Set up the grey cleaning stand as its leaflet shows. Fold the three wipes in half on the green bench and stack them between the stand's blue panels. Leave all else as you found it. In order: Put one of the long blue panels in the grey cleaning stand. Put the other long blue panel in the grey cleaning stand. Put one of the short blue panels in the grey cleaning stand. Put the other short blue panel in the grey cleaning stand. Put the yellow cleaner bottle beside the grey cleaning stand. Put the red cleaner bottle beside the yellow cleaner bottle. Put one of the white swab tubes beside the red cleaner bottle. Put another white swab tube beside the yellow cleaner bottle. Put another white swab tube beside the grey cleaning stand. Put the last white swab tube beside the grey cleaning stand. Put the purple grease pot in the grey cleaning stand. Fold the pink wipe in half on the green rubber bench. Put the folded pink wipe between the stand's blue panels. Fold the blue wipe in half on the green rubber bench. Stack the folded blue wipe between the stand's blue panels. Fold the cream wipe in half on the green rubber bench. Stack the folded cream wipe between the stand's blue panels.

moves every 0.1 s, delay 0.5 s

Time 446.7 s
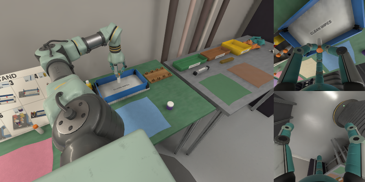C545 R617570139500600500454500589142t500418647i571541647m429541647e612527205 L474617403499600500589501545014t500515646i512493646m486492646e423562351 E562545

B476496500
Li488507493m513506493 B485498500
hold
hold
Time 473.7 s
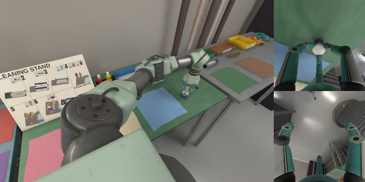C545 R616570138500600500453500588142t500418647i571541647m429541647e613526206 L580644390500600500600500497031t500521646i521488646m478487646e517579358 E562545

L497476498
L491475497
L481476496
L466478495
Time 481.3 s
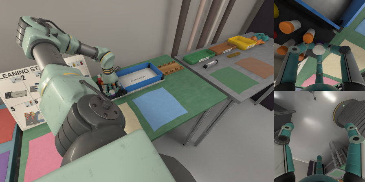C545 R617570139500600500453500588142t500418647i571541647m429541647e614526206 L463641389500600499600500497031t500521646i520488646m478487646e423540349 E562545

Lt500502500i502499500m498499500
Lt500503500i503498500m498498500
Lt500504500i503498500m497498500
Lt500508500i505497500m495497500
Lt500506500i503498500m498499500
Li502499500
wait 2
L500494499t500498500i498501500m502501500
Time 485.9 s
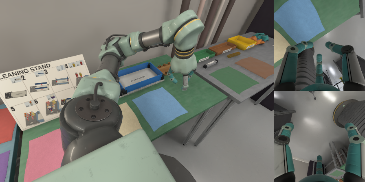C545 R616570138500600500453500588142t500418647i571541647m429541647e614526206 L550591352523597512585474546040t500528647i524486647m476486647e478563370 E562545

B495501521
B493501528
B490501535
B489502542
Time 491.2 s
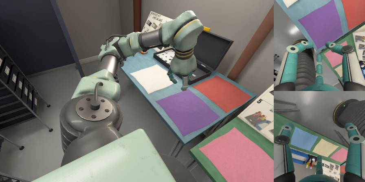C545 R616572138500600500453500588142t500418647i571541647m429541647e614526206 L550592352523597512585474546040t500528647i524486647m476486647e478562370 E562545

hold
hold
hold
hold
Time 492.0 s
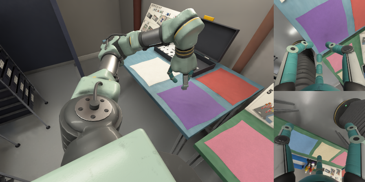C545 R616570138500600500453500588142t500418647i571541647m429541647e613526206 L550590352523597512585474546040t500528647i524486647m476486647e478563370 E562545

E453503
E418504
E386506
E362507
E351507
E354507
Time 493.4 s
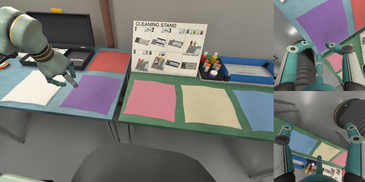C548 R638569283500600500400500505142t500418647i571541647m429541647e579525315 L420589335502597526504474597040t500528647i524486647m476486647e368562282 E503548

hold
hold
R501499499
R502498497499502499500
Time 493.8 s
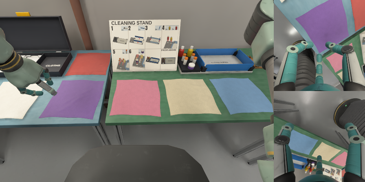C549 R635569289500600500400500500142t500418647i571541647m429541647e575525318 L415589331500597526500474597040t500528647i524486647m476486647e366562276 E500548

R504498495498504498500
R505497492497506497500
R507496489496508497500
R509494487495510495500
R511492484494512494500
R511491482492514492500
R512489480491517491500
R512486479490519489500
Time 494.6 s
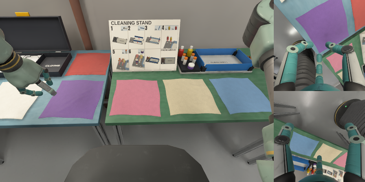C549 R637569287503600496400503507142t500418647i571541647m429541647e575527319 L416589331500597526500474597040t500528647i524486647m476486647e366562276 E500548

R513483479490520487500
R512480478489521485500e513535502
R511478478488522482500
R509474479488523480500
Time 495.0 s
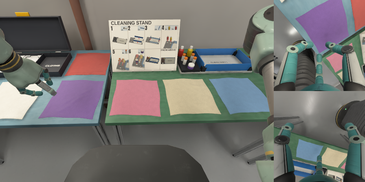C549 R642565280511598484404515526142t500418647i571541647m429541647e578533320 L415589331500597526500474597040t500528647i524486647m476486647e366562276 E500548

R507471482487524477500
R505468485487524475500
R502466489486524472500
R499464493486523469500
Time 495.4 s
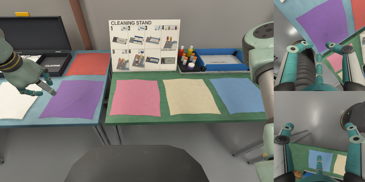C549 R646559273522593469417534543142t500418647i571541647m429541647e584543320 L415589331500597526500474597040t500528647i524486647m476486647e366562276 E500548

R495463498486521466500
R491463505486519463500
R487464512486516460500
R483467519485514457500
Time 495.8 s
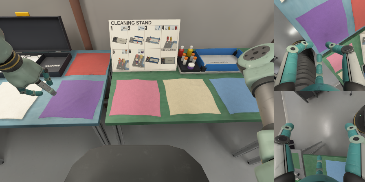C549 R648548267535577447447563556142t500418647i571541647m429541647e590557318 L415589331500597526500474597040t500528647i524486647m476486647e366562276 E500548

R479472526485511455500
R475477531486507454500
R472483535487502453500e524536468
R468488535489498452500
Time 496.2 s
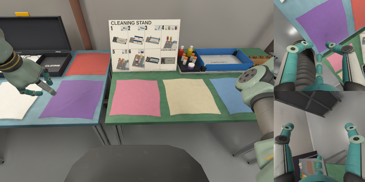C549 R645534268547546425495586550142t500418647i571541647m429541647e596572313 L415589331500597526500474597040t500528647i524486647m476486647e366562276 E500548

R466494534490494451500
R464501533491490451500
R464509534491485452500e526515465
R462516532490482452500e527511464
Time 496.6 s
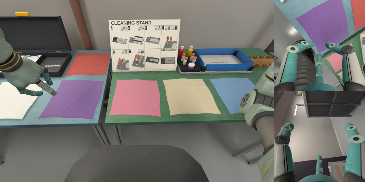C549 R637524278553502415549581533142t500418647i571541647m429541647e604587303 L415589331500597526500474597040t500528647i524486647m476486647e366562275 E500548

R454521525489482450500e529506462
R435523509489487441500
R413527491493495432500
R399535477497503427500
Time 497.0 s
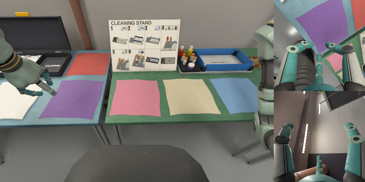C549 R624522292550459424584543533142t500418647i571541647m429541647e613596291 L415590331500597526500474597040t500528647i524486647m476486647e366562275 E500548

R397550472502509427500e527480469
R403565476505514429500e523480473
R414577488510520434500e517482481
R428580507516527442500e511484491
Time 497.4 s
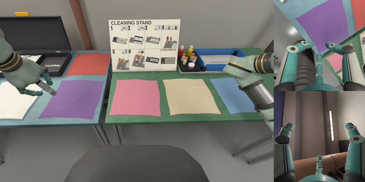C549 R602529298520423439588486546142t500418647i571541647m429541647e625595276 L415589331500597526500474597040t500528647i524486647m476486647e366562275 E500548

R441576526526530452500
R452565535535524463500
R460552531540512472500e490489532
R467541521539500477500e486487539
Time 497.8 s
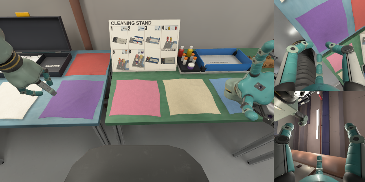C548 R565551290447440440550421535142t500418647i571541647m429541647e633589266 L415590331500597526500474597040t500528647i524486647m476486647e366562276 E500548

R475534514536493480500e486481539
R481530512533489480500e484481538
R486527515532488481500e483479537
R490525518532488481500e483476535
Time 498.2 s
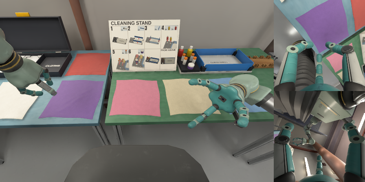C548 R545578300414496449508401494142t500418647i571541647m429541647e633585270 L415590331500597526500474597040t500528647i524486647m476486647e366562276 E500548

R493522523531489481500e484473532
R497517526530489481500e484470530
R500513529529489482500e484470527
R503509530528490482500e484470524
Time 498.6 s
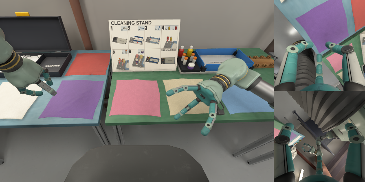C549 R538592305424538447488412453142t500418647i571541647m429541647e628579283 L415590331500597526500474597040t500528647i524486647m476486647e366562276 E500548

R505505532527490483500e485469521
R507500533526491483500
R508496533524492483500
R509492532523493484500
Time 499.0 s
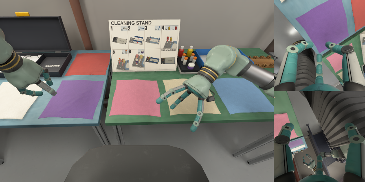C549 R537601316447575461480444420142t500418647i571541647m429541647e623569294 L416590331500597526500474597040t500528647i524486647m476486647e366562275 E500548

R509490531522493485500
R509488529520493486500
R509486527518494487500e490472507
R508485525516495488500
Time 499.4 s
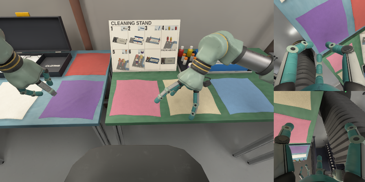C549 R539602327465592480481472406142t500418647i571541647m429541647e618558300 L416590331500597526500474597040t500528647i524486647m476486647e366562275 E500548

R508484522515495489500
R507485519513496490500
R506485516512497492500
R505487513509497493500
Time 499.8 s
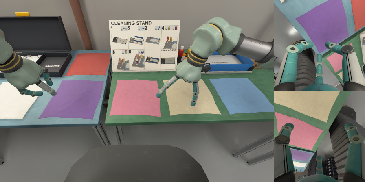C549 R543598339483599502486499401142t500418647i571541647m429541647e614548304 L416590331500597526500474597040t500528647i524486647m476486647e366562275 E500548

R504489510508498495500
R503492507505498496500
R503494504504499497500
R502496502
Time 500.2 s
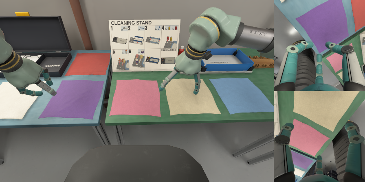C549 R546593348496598519493519402142t500418647i571541647m429541647e611540305 L416589331500597526499474597040t500528647i524486647m476486647e366562275 E500548

hold
hold
hold
hold
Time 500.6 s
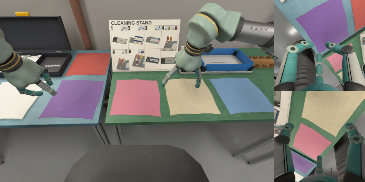C549 R547590351501597525496525403142t500418647i571541647m429541647e610537305 L416589331500597526500474597040t500528647i524486647m476486647e366562275 E500548

hold
R501498498
R501498497
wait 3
R499500502t500505500i496498500m504498500 L506500503
R496502505501500500500t500512500i490494500m510494500 L512501507501500500500e506499512
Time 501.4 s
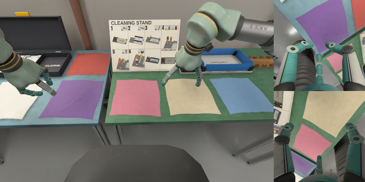C549 R547590351501597526497526403142t500418647i571541647m429541647e610537305 L416590331500597526500474597040t500528647i524486647m476486647e366562275 E500548

R493505509502500500500t500512500i490494500m510494500 L520503514e511501521
R491508512t500509499i491495499m509495499 L525504518502501500500e516501526
R489509514502500500500t500506500i491495500m509495500 L529506521502501500500e517501528
R489509514503500500500t500505500i490494500m510494500 L529506522503501500500e518500527
R489509513t500505500i490494500m510494500 L528508521
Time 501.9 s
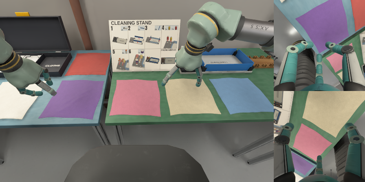C548 R547590351501597526497526403142t500421647i568539647m432539647e609537306 L416590332501597526500474597040t500528647i524486647m476486647e367562277 E500548

R489509513503500500500t500507500i490494500m510494500 L528507521503501500500
R490509513t500508500i490494500m510494500 L528508521e522502526
R490510514503500500500t500508500i490494500m510494500 L528508521503501500500e521501524
R490510513503500501500t500508500i490494500m510494500 L527509522
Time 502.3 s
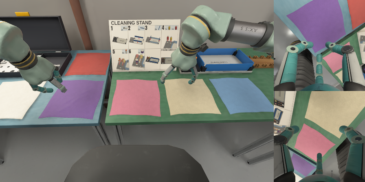C549 R543593356501596528497528404114t500434647i556532647m444532647e605539309 L425592339501596528500472596040t500528647i524486647m476486647e372562286 E500548

R490511513503500501500t500508500i490494500m510494500 L527510521503500500500e520502521
R491510513503500500500t500509500i489494500m511494500 L526509522e520501520
R491510513503500500500t500511500i489494500m511494500 L526509521503501500500e521502519
R491511512t500512500i495497500m505497500 L526510521e522502519
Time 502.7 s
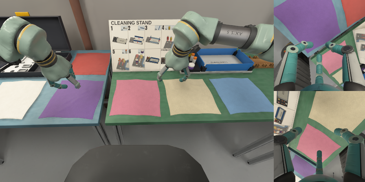C549 R540597361502595530497531405089t500442647i543525647m457525647e601541312 L435595347501595530501470595040t500528647i524486647m476486647e379562295 E500548

R491511513503500500500t500512500i495497500m505497500 L526511521503501500500e522502518
R492511513t500512500 L525511522e523501518
R492511513503500500500t500503499i494497498m506497498 L525511522503501500500e523500517
R492511513t500512496i483490493m517490493 L524511522e523501516
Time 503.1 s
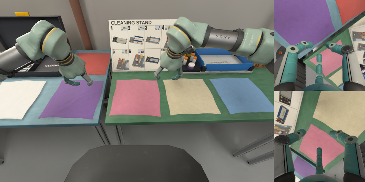C549 R536601367501594534496534406064t500453647i531518647m469518647e597544314 L444599355501594533501467594040t500528647i524486647m476486647e386562302 E500548

R492512512502500500500t500502499i498499499m502499499 L524511522503501500500e523501515
R492512512502500500500t500510498i492495497m508495497 L524512521e524500515
R493512512t500499502i508505503m492505503 L524513521503500499500e526502515
R493513512502500500500i507504503m493504503 L524513522
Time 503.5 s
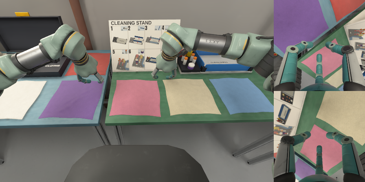C549 R533605372502593536497536407044t500468647i525515647m475514647e593548316 L453603363501594535502465594040t500528647i524486647m476486647e394563308 E500548

R493513512502500500500 L523514522502500500500e527506513
R493514512502500500500 L522516522502500500500e528504513
R493514512502500500500 L522516522503500500500
R494514512502500500500 L521516522
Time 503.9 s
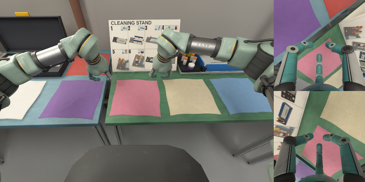C549 R530610377502592538496538408026t500475645i516509644m484509644e589551318 L462608371501593537503463593040t500528647i524486647m476486647e402562313 E500548

R494513511 L521516521502500500500
R495511509502500500500 L517514517502500500500e527507509
R497508507 L513511513e521501507
R498504504 L507505507
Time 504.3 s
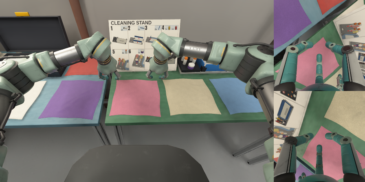C549 R527616382502592540496540408039t500473646i524514647m476514647e585555320 L471615381502592540503460592040t500528647i524486647m476486647e412563317 E500548

hold
hold
hold
hold
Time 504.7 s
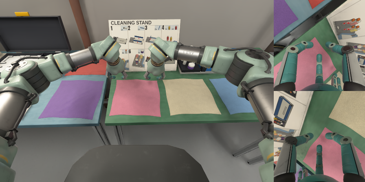C549 R525620386502591542497542409039t500473646i524514647m476514647e581559321 L477620387502591541503459591040t500528647i524486647m476486647e420566320 E500548

hold
hold
hold
hold
